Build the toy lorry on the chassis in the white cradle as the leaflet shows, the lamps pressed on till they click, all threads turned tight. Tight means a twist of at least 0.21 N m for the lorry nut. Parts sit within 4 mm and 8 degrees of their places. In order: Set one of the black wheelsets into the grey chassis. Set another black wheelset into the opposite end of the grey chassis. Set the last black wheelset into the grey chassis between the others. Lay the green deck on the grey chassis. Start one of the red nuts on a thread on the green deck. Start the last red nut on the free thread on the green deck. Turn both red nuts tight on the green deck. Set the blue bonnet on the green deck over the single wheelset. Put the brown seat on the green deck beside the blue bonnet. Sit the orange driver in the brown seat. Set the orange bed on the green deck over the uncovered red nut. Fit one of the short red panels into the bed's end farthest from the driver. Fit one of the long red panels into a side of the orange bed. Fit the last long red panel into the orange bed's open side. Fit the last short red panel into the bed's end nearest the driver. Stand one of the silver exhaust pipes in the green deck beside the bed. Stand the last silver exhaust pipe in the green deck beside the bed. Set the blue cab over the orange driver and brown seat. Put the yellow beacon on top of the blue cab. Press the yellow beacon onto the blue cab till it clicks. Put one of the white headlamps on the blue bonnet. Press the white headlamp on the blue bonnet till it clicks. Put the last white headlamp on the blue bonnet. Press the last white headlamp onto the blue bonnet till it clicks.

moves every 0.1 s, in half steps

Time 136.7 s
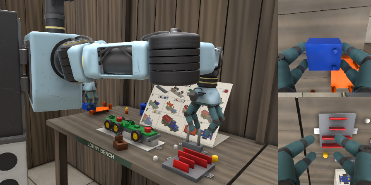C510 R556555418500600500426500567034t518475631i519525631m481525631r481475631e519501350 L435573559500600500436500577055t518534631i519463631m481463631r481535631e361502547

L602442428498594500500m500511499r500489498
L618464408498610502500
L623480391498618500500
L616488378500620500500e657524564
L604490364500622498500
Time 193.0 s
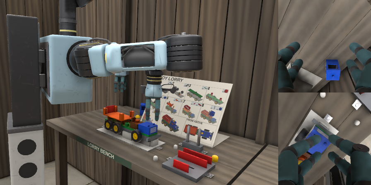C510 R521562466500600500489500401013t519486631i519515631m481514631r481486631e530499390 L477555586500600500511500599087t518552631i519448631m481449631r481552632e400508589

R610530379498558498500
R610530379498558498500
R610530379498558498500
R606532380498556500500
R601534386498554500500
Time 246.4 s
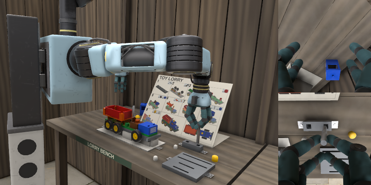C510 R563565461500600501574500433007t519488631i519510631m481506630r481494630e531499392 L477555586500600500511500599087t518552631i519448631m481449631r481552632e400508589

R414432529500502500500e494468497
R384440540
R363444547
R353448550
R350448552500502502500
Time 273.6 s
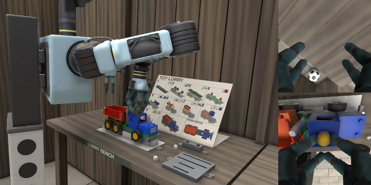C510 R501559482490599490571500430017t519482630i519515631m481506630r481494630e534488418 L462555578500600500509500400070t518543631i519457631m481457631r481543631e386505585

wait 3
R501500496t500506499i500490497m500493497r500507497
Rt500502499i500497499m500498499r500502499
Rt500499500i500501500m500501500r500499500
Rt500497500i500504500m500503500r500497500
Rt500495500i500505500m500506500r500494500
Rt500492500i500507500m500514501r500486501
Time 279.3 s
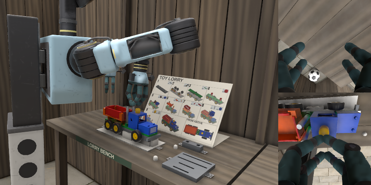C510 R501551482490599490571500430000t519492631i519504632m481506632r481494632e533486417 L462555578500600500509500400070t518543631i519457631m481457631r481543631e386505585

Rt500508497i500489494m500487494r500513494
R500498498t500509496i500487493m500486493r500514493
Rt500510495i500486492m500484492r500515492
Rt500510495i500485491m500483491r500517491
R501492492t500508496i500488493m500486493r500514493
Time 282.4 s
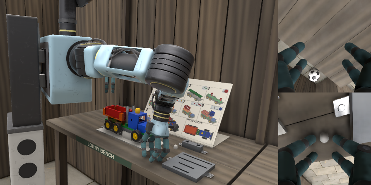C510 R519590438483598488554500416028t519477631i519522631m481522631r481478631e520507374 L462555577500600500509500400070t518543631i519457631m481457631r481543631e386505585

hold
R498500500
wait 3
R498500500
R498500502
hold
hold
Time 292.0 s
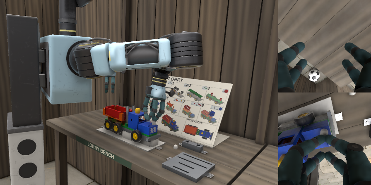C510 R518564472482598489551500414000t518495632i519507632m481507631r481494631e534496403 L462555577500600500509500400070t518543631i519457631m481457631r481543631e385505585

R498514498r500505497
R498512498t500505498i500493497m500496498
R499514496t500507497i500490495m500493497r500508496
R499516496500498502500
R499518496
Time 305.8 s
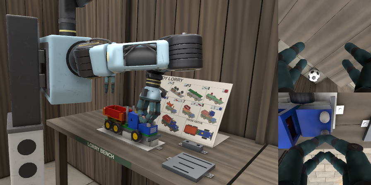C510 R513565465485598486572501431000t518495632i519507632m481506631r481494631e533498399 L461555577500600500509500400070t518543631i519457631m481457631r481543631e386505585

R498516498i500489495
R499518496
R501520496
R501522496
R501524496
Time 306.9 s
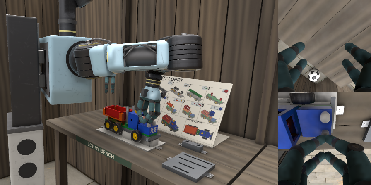C510 R513564465486598486572501431000t518496631i519507631m481506631r481494631e533498398 L462555578500600499509500400070t518543631i519457631m481457631r481543631e386506585

R499468496t500506497m500492496r500508496
Ri500488495m500491496r500509496
Rt500507496i500486494m500490495r500511495
Rt500509496i500485493m500488494r500512494
Rt500510495i500484492m500487493r500514493
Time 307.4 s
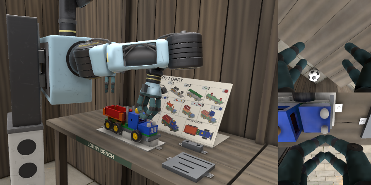C510 R513560465485598485572500431000t518496631i519507632m481506631r481495631e533497398 L462555577500600500509500400070t518543631i519457631m481457631r481543631e386506585

Ri500483492m500485493r500515493
R500488498501512496500t500507496i500487493m500490494r500511494
R504466499499530492500t500490500i500505498m500507499r500493499
R512452498498558486500t500474501i500526500m500526501r500473501e490470483
R518448498498588482500t500471501i500533500m500532501r500467501
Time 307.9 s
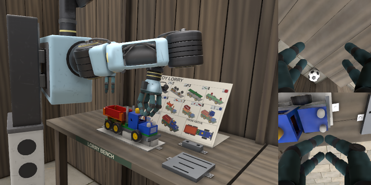C510 R514557465487598487562498421010t518486631i519512631m481513630r481488631e532495397 L462555577500600500509500400070t518543631i519457631m481457631r481543631e386506585

R525454497499610478500t500475500
R527462497499622478500i500514499
R529470498501626478500
R529474498503628480500m500502500
R527476497504624482500t501500500r500499500e487486478
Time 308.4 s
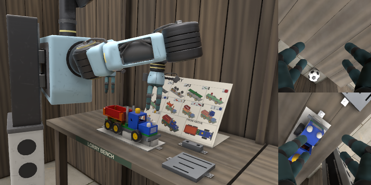C510 R520549465494600495483494402061t518461631i519538631m481538631r481462631e529491392 L462555577500600500509500400070t518543631i519457631m481457631r481543631e386506585

R525476497506618485500t500501500e487484478
R519482496505594489500
R510488497505558495500
hold
hold
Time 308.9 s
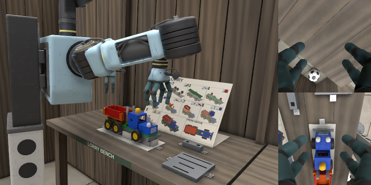C510 R523545465500600500431500428060t518462631i519538631m481539631r481462631e527489388 L462555577500600500509500400070t518543631i519457631m481457631r481543631e386506585

hold
R498500498
hold
hold
hold
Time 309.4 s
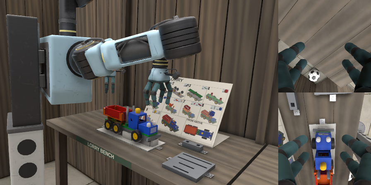C510 R523545465500600500431500428060t518462631i519538631m481539631r481462631e527489388 L462555577500600500509500400070t518543631i519457631m481457631r481543631e386506585

R498500498
hold
hold
hold
hold
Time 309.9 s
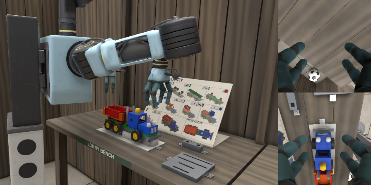C510 R523546465500600500431500428060t518462631i519538631m481539631r481462631e527489388 L462555577500600500509500400070t518543631i519457631m481457631r481543631e386506585

done
